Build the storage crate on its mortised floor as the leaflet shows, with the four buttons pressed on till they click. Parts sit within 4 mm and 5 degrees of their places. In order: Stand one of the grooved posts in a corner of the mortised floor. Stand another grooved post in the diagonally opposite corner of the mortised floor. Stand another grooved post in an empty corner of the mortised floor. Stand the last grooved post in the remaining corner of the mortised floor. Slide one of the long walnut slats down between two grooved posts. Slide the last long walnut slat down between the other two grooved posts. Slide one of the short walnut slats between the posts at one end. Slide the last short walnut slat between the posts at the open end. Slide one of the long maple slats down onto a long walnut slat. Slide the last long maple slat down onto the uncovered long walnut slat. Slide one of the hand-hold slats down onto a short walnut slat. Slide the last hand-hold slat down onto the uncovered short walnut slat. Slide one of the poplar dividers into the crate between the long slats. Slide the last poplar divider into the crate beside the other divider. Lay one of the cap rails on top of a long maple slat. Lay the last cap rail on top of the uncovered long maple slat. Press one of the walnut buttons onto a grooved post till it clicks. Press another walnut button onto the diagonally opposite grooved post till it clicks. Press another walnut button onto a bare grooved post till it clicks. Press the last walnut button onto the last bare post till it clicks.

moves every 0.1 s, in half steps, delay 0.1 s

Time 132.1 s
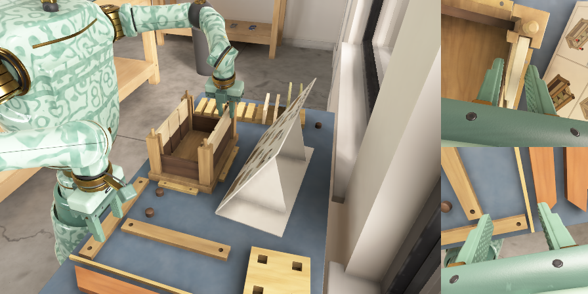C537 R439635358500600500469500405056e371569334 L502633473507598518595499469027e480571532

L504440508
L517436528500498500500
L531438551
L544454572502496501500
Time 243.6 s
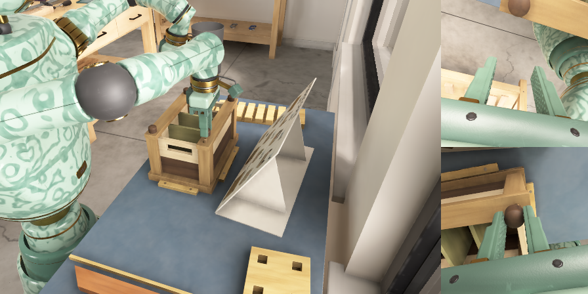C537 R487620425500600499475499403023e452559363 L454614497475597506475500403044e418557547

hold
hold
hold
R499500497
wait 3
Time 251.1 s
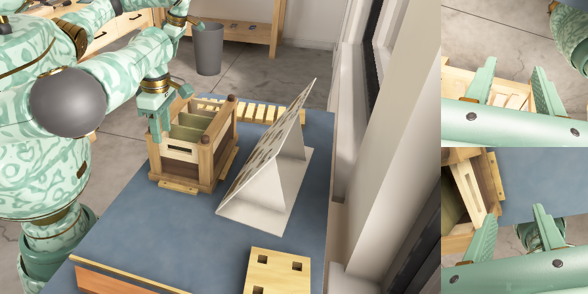C537 R460614411501600500474500404044e448552341 L451609530476597506475500403044e399568556

hold
hold
hold
hold
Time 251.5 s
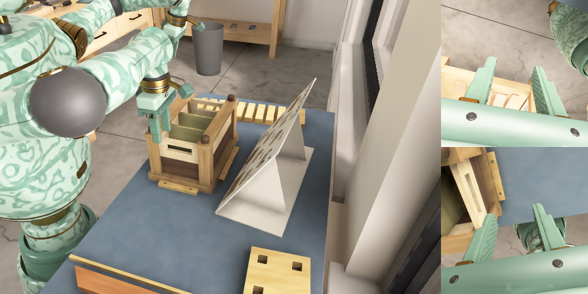C537 R460614411501600500474500404044e448552341 L451609530476597506475500403044e399568556

hold
hold
hold
hold
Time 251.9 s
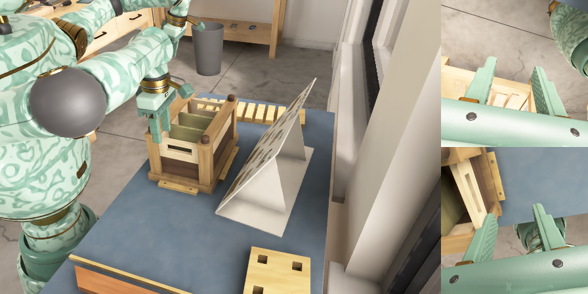C537 R460614411501600500474500404044e448552341 L451609530476597506475500403044e399568556

done
